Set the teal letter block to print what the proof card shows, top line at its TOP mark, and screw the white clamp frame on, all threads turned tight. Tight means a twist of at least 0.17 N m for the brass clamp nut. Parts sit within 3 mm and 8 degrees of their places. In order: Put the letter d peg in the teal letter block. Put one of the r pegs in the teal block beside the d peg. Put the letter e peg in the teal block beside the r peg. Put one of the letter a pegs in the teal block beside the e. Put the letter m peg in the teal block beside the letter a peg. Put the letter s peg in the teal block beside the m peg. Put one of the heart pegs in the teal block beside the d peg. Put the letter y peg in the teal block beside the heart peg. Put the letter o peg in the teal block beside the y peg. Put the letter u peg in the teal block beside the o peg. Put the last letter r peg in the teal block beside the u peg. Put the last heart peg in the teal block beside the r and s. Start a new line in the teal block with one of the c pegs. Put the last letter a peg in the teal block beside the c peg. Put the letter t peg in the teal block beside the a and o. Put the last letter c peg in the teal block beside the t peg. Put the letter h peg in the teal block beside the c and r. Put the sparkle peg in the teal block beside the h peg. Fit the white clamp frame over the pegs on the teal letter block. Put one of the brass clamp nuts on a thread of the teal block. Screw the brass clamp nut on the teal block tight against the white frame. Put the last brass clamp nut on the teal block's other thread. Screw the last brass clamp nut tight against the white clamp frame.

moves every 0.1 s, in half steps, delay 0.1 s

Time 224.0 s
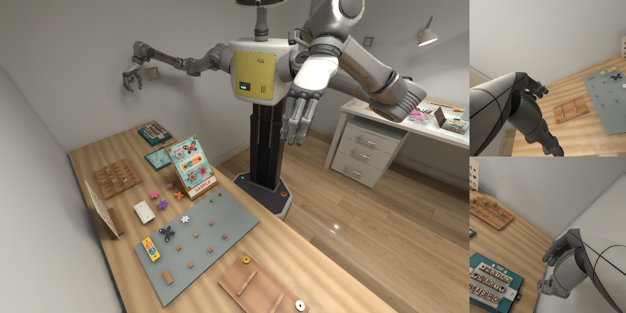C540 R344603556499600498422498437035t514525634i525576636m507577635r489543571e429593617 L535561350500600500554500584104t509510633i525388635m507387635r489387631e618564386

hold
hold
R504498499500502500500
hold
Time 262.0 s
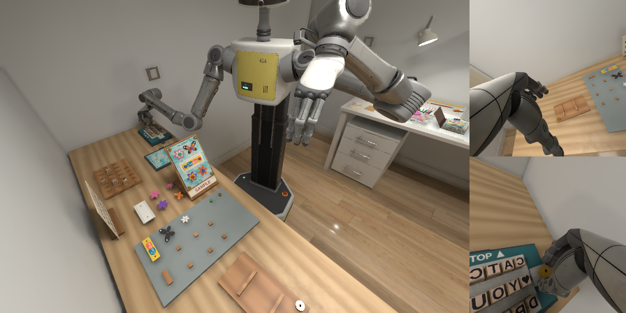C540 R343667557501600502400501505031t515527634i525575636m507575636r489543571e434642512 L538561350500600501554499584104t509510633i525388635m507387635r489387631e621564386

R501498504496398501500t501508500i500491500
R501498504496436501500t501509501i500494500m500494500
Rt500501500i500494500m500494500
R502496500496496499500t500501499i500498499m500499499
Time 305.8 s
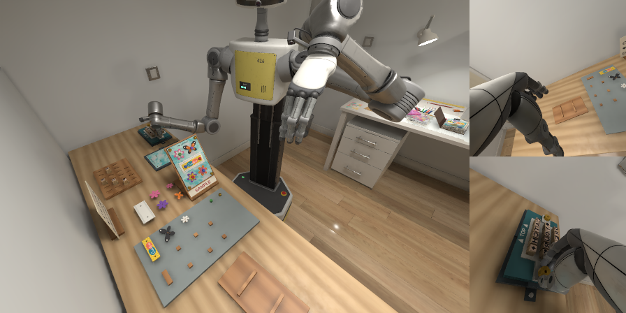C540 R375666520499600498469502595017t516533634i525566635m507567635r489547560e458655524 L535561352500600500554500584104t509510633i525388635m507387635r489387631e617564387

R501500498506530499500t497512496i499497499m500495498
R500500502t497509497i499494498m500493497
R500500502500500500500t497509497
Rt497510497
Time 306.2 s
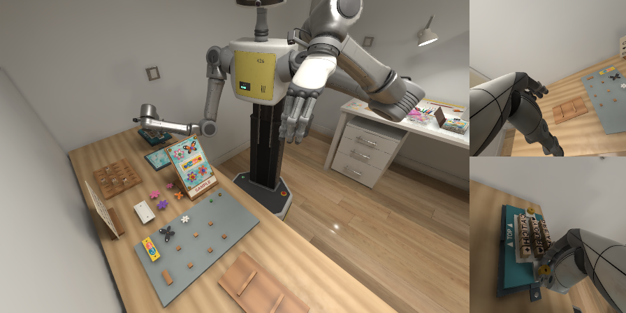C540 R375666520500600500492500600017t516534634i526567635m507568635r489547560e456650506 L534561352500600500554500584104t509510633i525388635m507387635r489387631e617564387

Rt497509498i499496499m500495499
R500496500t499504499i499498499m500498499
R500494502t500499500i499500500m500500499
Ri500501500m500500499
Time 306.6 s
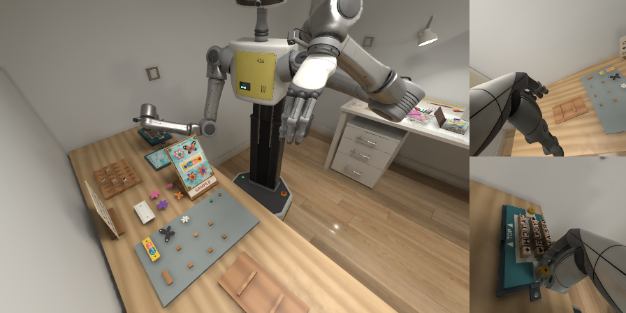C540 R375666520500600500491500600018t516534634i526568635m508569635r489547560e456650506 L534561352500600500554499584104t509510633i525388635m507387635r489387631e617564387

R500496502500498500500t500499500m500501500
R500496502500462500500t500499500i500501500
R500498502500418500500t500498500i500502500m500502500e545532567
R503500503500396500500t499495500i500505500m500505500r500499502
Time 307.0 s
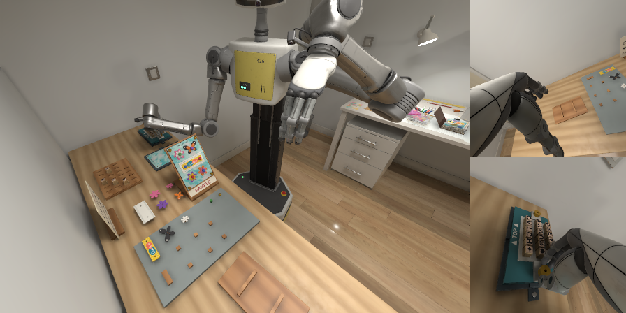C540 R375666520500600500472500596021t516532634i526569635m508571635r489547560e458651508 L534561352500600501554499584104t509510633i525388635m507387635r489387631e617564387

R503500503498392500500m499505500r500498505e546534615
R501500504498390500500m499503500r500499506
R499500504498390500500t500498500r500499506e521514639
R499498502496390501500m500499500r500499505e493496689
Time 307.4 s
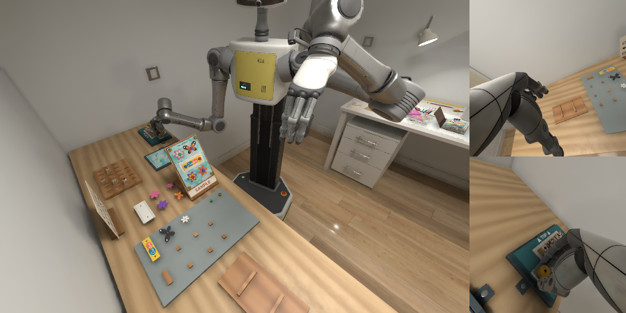C540 R375666520500600501410500545031t515528634i526574635m507575635r489545566e468658532 L535561352500600501554500584104t509510633i525388635m507387635r489387631e617564387

R501500504496390501500r500499504e476476703
R503500505498390499500r500499503
R503498503496390499500
R501498504496390499500
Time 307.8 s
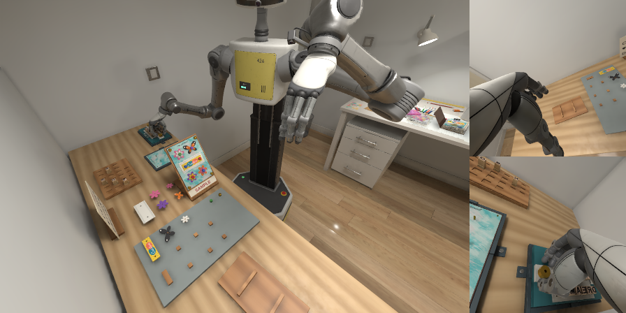C540 R375666520500600502407501464031t515527634i526574635m507574635r489544571e464654570 L534561352500600500554500584104t509510633i525388635m507387635r489387631e617564387

R501498504496390499500
R499496504495390497500e417408602
R499496506495390497500t500501500i500499500e408410569
R497496505495392497500t501504500i500495500m500496500
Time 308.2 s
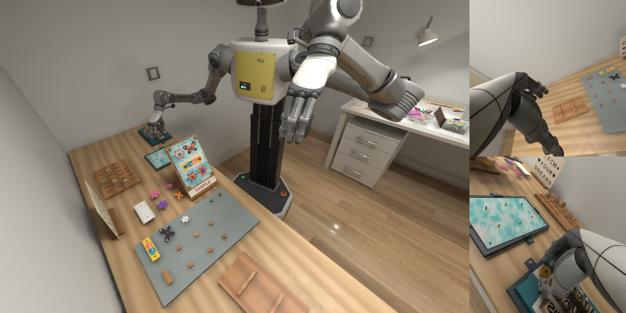C540 R376666520499600502464502407031t515527634i526574635m507574635r489543571e450637597 L534561352500600500554500584104t509510633i525388635m507387635r489387631e617564387

R497496503497394497500t501508500i500492500m500492500e399428508
R499494502498428499500t502509500i500495500m500490500
R499494502498472499500t501504500i500494500m500495500
Rt500501500i500499500m500500499
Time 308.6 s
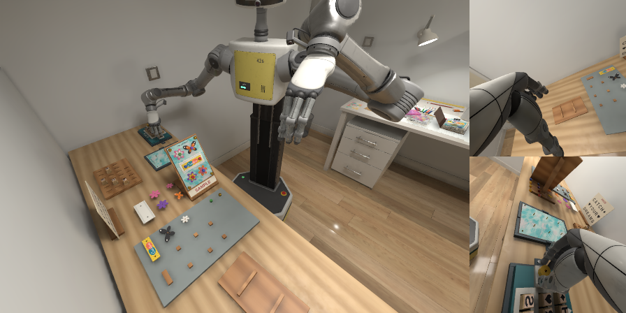C540 R375666520499600500526501403019t515532635i526568636m507567636r489543571e432623601 L534561352500600500554499584104t509510633i525388635m507387635r489387631e617565387

R500496502500502498500t500505498i499497499m500498498r500500499
R502498501500538500500t501510497i499496498m500495498r500500497
R502500500500582500500t501508498m500496499
R502498501500604500500t501508498m500496499r500500497e592566490
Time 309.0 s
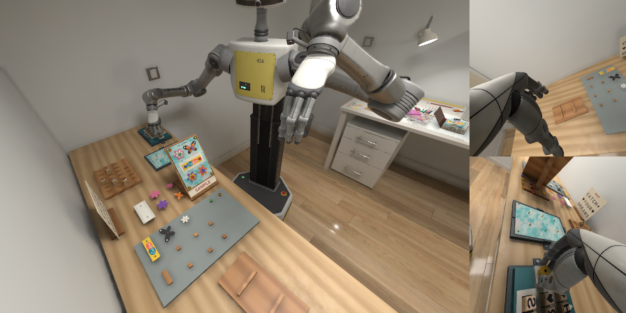C540 R375666521500600501507501400018t516533634i526567635m507567635r489543569e433624601 L534561352500600500554499584104t509510633i525388635m507387635r489387631e617564387

R502498501500610502500t501510498i499496499r500500497
R502498500500610502500t501510497i499495499m499495498r500500497e592592431
R501498498500610502500t501510497r500500497
R501498498500612502500t500510497r500501497
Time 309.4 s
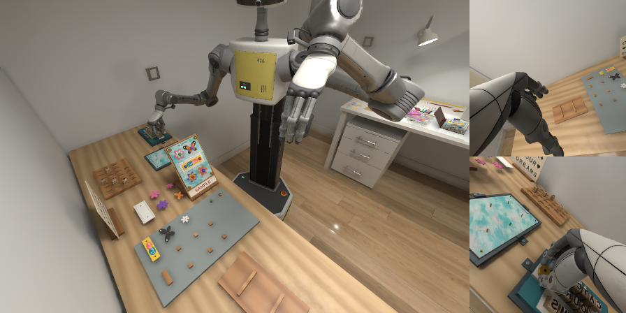C540 R375666521501600500432501427017t516533634i526567635m507567635r489543566e453640595 L534561352500600500554500584104t509510633i525388635m507387635r489387631e617564387

R501498498500612502500t500510497r500501497
R502498500502612501500t500510497r500501497
R501498498504610501500t500510497e503534376
R500498498504610501500t500510497r500501498e482518383
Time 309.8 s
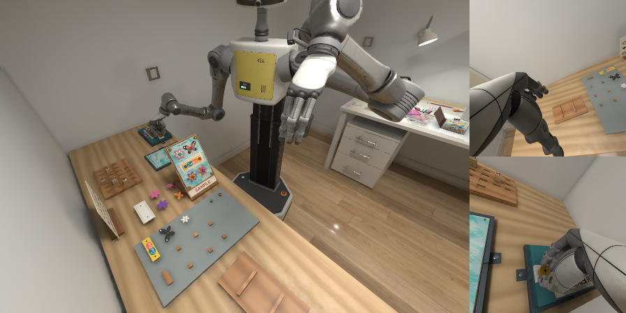C540 R375666520501600499400501501017t516534634i526567636m506567635r489545562e465655567 L534561352500600500554500584104t509510633i525388635m507387635r489387631e617564387

R500498500502612501500t500510497
R500498500502612500500t500510497r499502499e468502366
R498498500502612500500t500509498m500497499e463490361
R496496501502612500500t500503499i500498499m500498499r500500501e472472324
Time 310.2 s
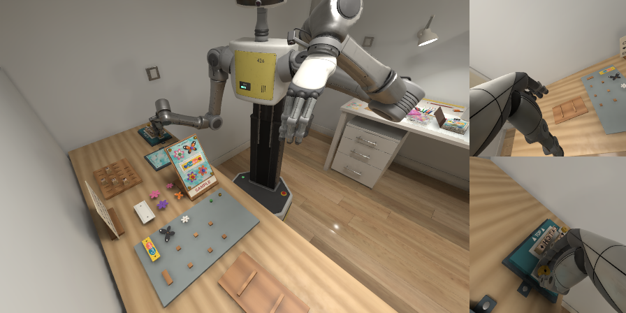C540 R375666520500600499434501575017t516533634i526566635m506567635r489546560e461658541 L534561352500600500554500584104t509510633i525388635m507387635r489387631e617564387

R498496500504608499500t500499500i500501500m500501500r501499501e478452302
R503500497503572497500r501499500e482456363
Rm500501500
R501500504504470499500t500499500i500501500e518512524
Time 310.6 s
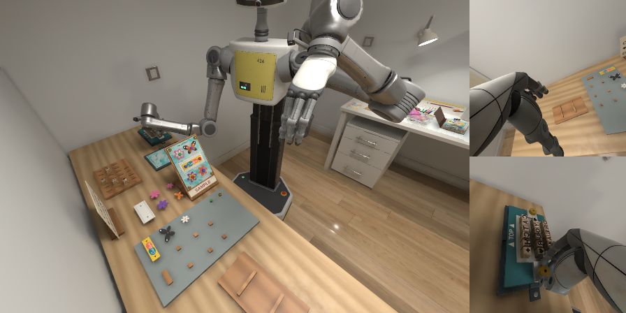C540 R375666520500600499490501600020t516532634i526568636m506569635r490546561e456650507 L534561351500600501554499584104t509510633i525388635m507387635r489387631e617564387

R501500504502420500500t500497500i500502500m500501500
R503500503500396500500t499494500i500507500m500505500r500499502e555538592
R502500501498390500500r500499506e546536616
R500500502498390500500t500497500r500498508
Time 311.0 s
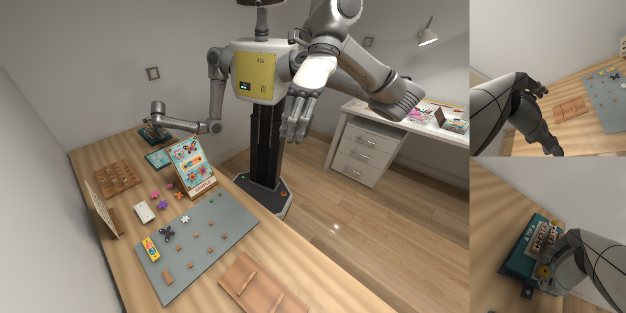C540 R375666520501600500436500577028t515528634i526572636m506572635r490545562e464655519 L535561352500600500554500584104t509510633i525388635m507387635r489387631e617564387

R499498502499390502500m501501500e522514637
R499496502497388503500r500499505e492496693
R501498504496388501500e475474705
R503500505498390499500
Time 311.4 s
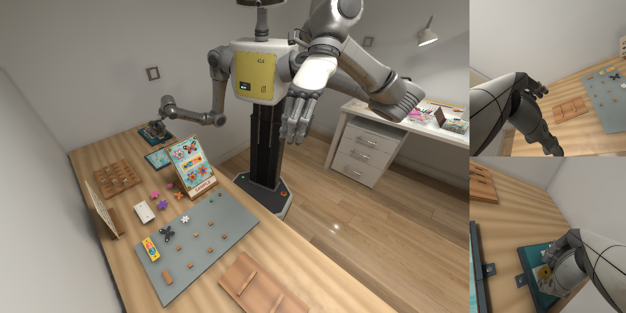C540 R375666520500600502400500505032t515526634i526575636m507574635r490543570e467658551 L534561352500600501554499584104t509510633i525388635m507387635r489387631e617564387

R503498503496390499500
R500496502496388499500
R500496502496390499500
R499496504495390497500e419410599
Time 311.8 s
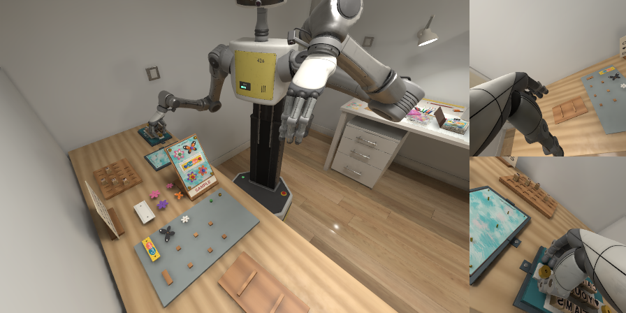C540 R376666520500600503429502429032t515526634i526575636m507574635r490543571e458647586 L534561352500600501554499584104t509510633i525388635m507387635r489387631e617564387

R499496504495390497500i500498500m500499500
R497494505496390499500t500503501i500495500m500495500e400414538
R497494503496394499500t501507501i500491500m500492500
R498492500495428497500t502510500i500494500m500495500
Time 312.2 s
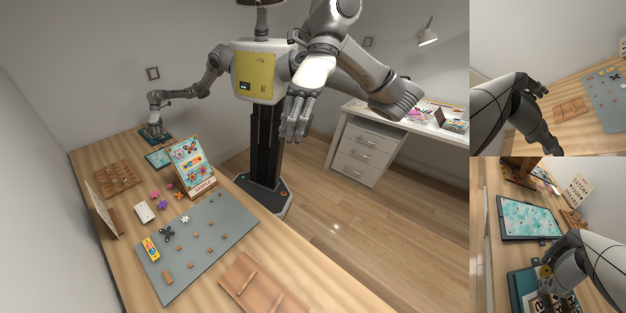C540 R375667521499600501504501400027t515528634i526572636m507571635r490543571e439628602 L534561352500600500554500584104t509510633i525388635m507387635r489387631e617564387

R498494500497472497500t501506500i499494500m500495500
Rt500502499i499498499m500499499
R502496501500502500500t500505498i499496498m499497498
R502498501500538500500t501509497i499495498m499496498r500500497
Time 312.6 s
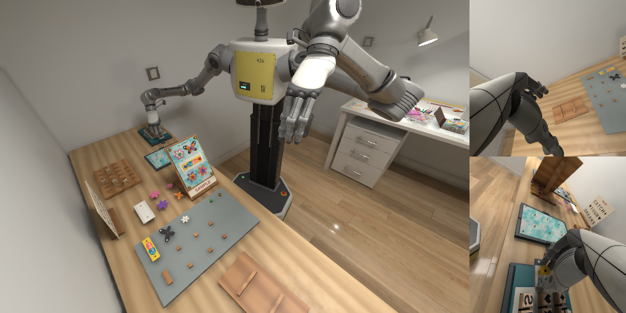C540 R375666520500600500526500403019t515532635i526567636m507568636r490543571e430621601 L534561352500600500554500584104t509510633i525388635m507387635r489387631e617564387

R502498501500582500500t501509498e571550506
R502496501500604502500t500509498m500496499r500500497
R502498500500610502500t500510498i499495499m500495499r500500497e596582463
R502498500500610502500t500511497i499494498m500494498r500500497e594592428
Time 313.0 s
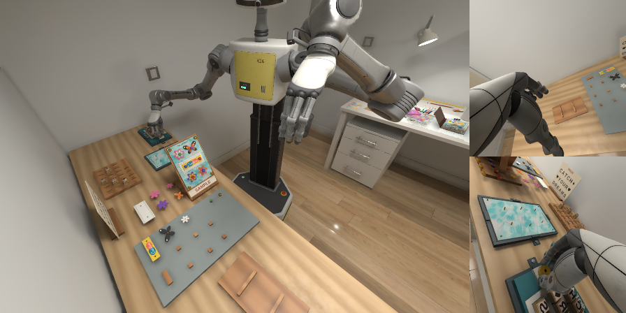C540 R375666521501600501467501406018t516533634i526567635m506567635r490543568e443630602 L534561352500600500554500584104t509510633i525388635m507387635r489387631e617565387

R501498498500610502500t500511497r500500497
R501498498500612502500t500511497r500501497
R501498498500612502500t500511497m500495498r500501497
R502498500502612501500t500511497i499495499
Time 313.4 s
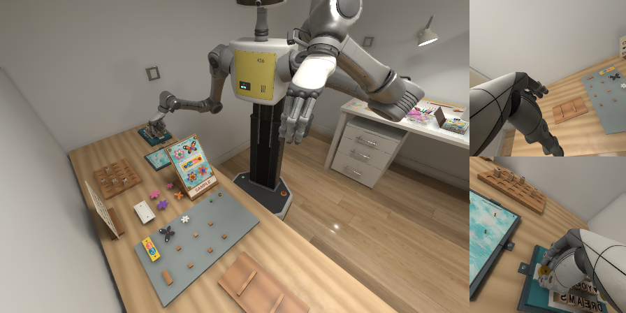C540 R375666520501600499408500461017t516533634i526566635m506567635r490544564e461648583 L534561352500600500554499584104t509510633i525388635m507387635r489387631e617564387

R502498500504610501500t500511497r499501498e501534376
R500498498504610499500t500511497e481520383
R500498500502610500500t500511497r500501499
R500498500502612500500t500511497r500502499
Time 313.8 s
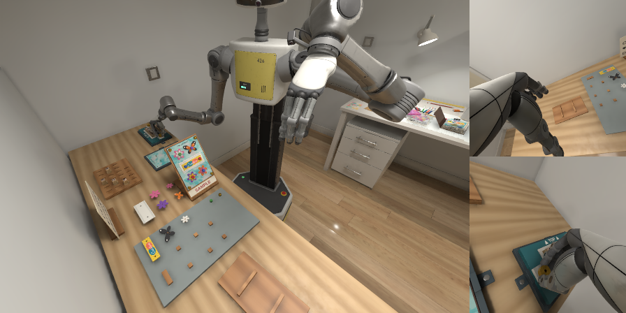C540 R375666520500600499409501541017t516533634i526566635m507567635r489545561e463657556 L534561352500600500554500584104t509510633i525388635m507387635r489387631e617564387

R498498500504612499500t500509497m500496498
R496496501504612499500t500504499i500498499m500498499r499500500e471472326
R498496500504608499500t500501500i500501500m500501500r500498501e478452302
R503498497503572497500t500501500e482456363
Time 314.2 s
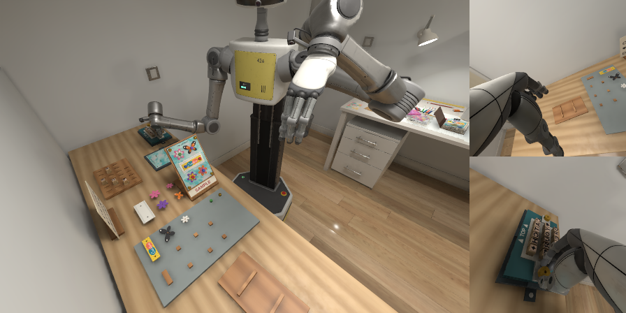C540 R375666521499600498470502595018t515531634i526565635m507567635r489546561e458655523 L534561352500600500554500584104t509510633i525388635m507387635r489387631e617564387

R503500497504528499500i500502500m500501500
Rt500499500i500501500m500500499
Rt500497500i500502500m500501500
Rt499493500i500507500m500506500r500500502
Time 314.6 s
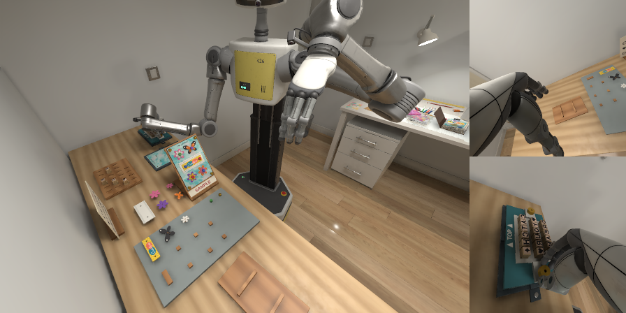C540 R375666520500600500491500600021t515531634i526568635m507569635r489545561e457650506 L534561352500600500554500584104t509510633i525388635m507387635r489387631e617564387

Rr500499505
Rt500498500m500504500r500499506
R499498502500468500500m500501500r500499506e515514529
R500498502500422500500r500500505
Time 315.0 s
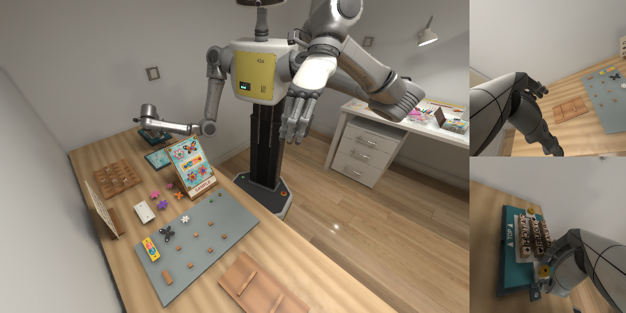C540 R375666520500600500488500599033t514526634i526575635m507575635r489543567e457650506 L534561352500600501554499584104t509510633i525388635m507387635r489387631e617564387

R503500505500398500500e554538590
R503500505498390500500e546534616
R503500503498390500500i500499500
R499498502498390500500e518514646
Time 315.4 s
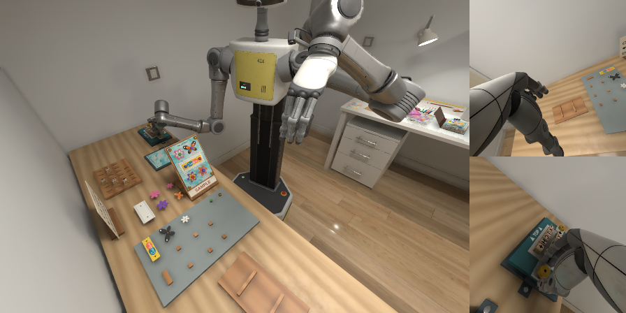C540 R375666520500600501423500564032t515527634i526575635m507575635r489544571e466657525 L535561352500600500554500584104t509510633i525388635m507387635r489387631e617564387

R497498503498388500500e484494707
R501500504498388500500e465466732
R505500505496388499500
R505498503495388497500e462434661
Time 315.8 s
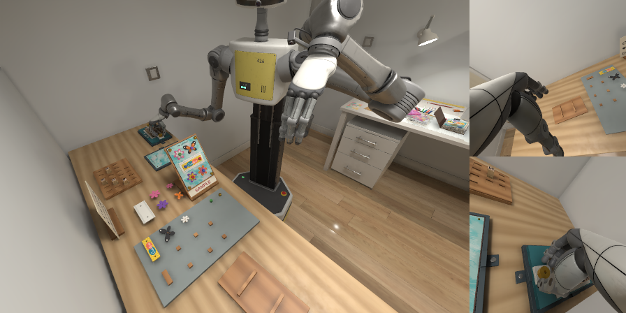C540 R375666520499600503401500486032t515527634i526574635m507575635r489544571e464656565 L534561352500600501554499584104t509510633i525388635m507387635r489387631e617564387

R502496501495390497500
R502498501495390497500
R501498504496388499500e419398601
R499496506496390499500t500502500i500499500m500499500
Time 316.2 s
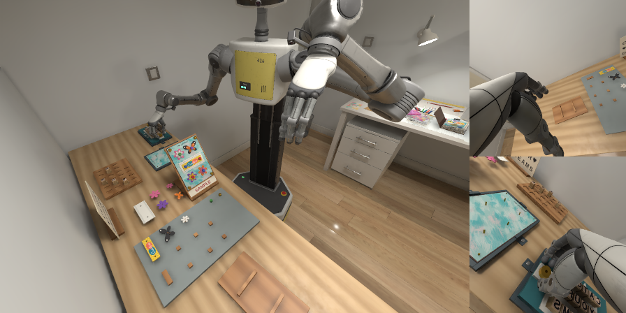C540 R376667520500600503444502417032t515527634i526574635m507575635r489544571e452639596 L534561352500600501554499584104t509510633i525388635m507387635r489387631e617564387

R499494504495392497500t501505500i500496500m500496500e402406536
R499494502495392497500t501506500i500492500m500493500
R498494500495422497500t501505500i500495500m500493500
R500494500498466499500t501505500i500494500m500495500
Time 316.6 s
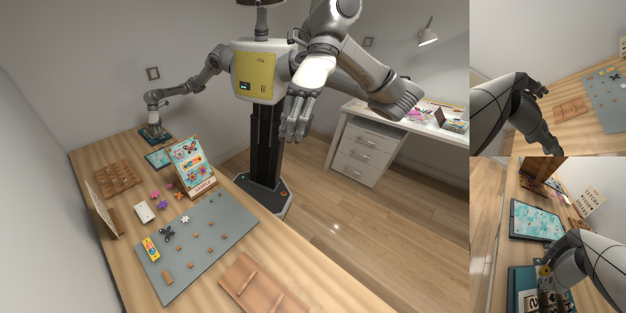C540 R375666520499600501519501402021t515531635i526569636m507570635r489544571e432619605 L534561352500600500554500584104t509510633i525388635m507387635r489387631e617564387

R502496501t500501500i499499500
Rt500505498i499497499m500499499
R502498501500534498500t501510497i499496498m500497498r500500497e528522506
R502500501500578500500t501512496i499494498m500495497
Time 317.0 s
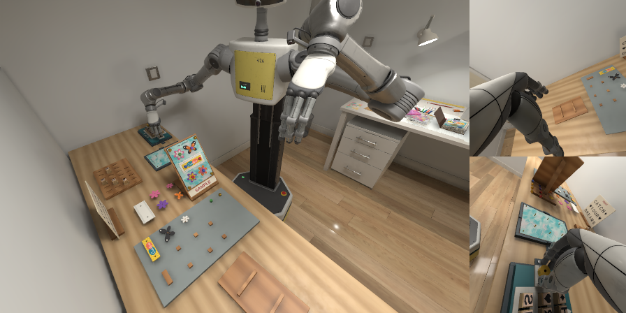C540 R375666520500600500523500403019t516532634i526567636m507568635r489544571e428616604 L534561352500600500554500584104t509510633i525388635m507387635r489387631e617564387

R502498501500604500500t501511497r500500497e591568501
R504496499500610502500t501511497r500500497e598588473
R504498499500612502500t500510497i499494498r500500497
R501498498499612502500t500510497r500501497e587604409
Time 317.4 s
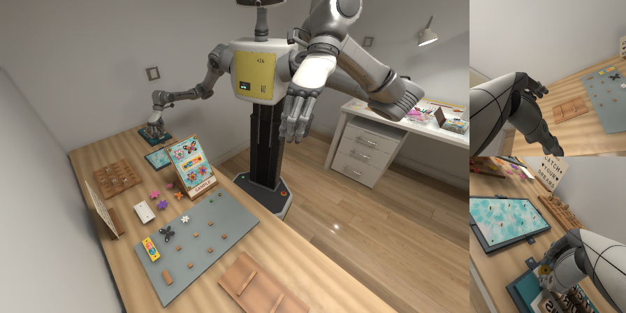C540 R375667521501600501450501413017t516534634i526567635m507567635r489544566e445629603 L534561352500600500554500584104t509510633i525388635m507387635r489387631e617564387

R501498498500610502500t500510497r500501497
R502496500502610501500t500511497r500501497
R501496498502612501500t500511497r500501497
R500498498502612501500t500511497
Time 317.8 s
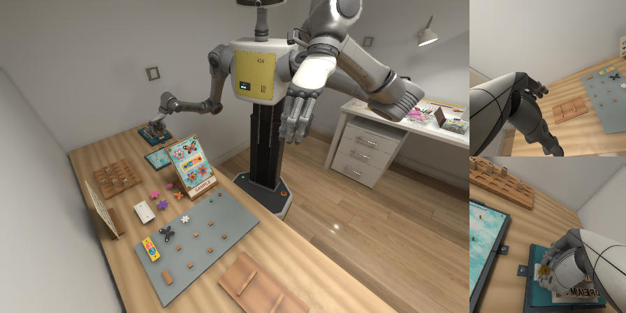C540 R375667520501600499402501478017t516533634i526567635m507567634r489545562e461649581 L534561352500600500554499584104t509510633i525388635m507387635r489387631e617564387

R500498500502610501500t500511497m499496499r500501498
R500496500504610501500t500511497i499495499r500501499
R500498498504612499500t500511497
R498496500504612499500t500510498i499495499m500496499
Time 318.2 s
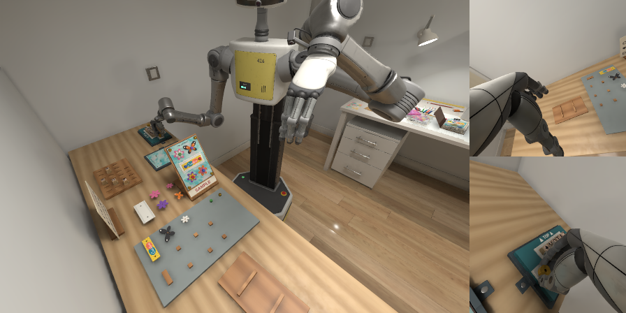C540 R375667520500600499418501558017t516533634i526567635m506567635r489546560e463658550 L534561352500600500554500584104t509510633i525388635m507387635r489387631e617564387

R498496500502612500500t500504499i500498499m500498499e471474328
R498496500502610500500t500500499i500500499m500501500e478454302
R503498497504576499500t500500499i500502500e482454354
R503500497506530499500m500501500
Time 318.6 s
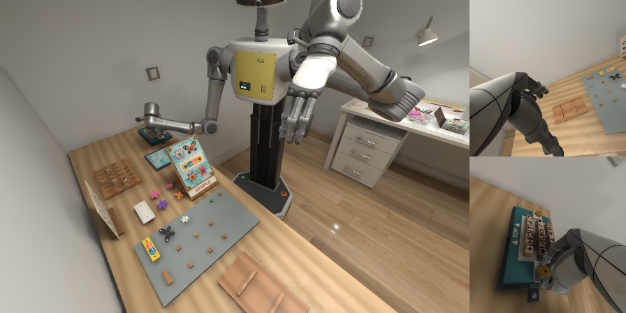C540 R375666520499600498484502599020t516532634i526567635m506569635r489546560e457653514 L534561352500600500554500584104t509510633i525388635m507387635r489387631e617564387

R500498502504474499500t500499500i500501500m500500499e512510518
R501498504502424500500t500498500i500502500m500501499
R503500503500398500500t499495501i500506500m500504500r500499502e554536590
R502500501498390500500r500498505e546534616
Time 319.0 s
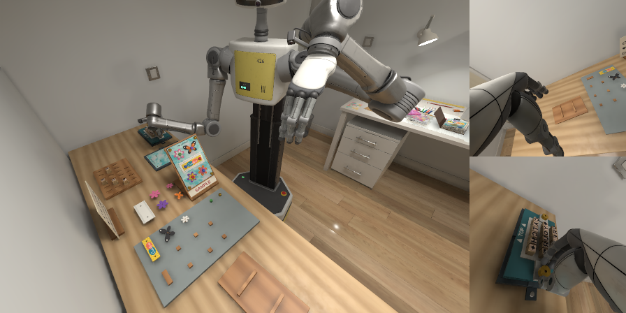C540 R375666520500600500455500589023t515531633i526570635m506570635r489546560e461653513 L534561352500600500554500584104t509510633i525388635m507387635r489387631e617564387

R500500502498390500500r500497507
R499498504499390502500m501502500r500498507e519514648
R497496505499390502500r500499505e487492705
R501498504498390500500r500500503e464464729
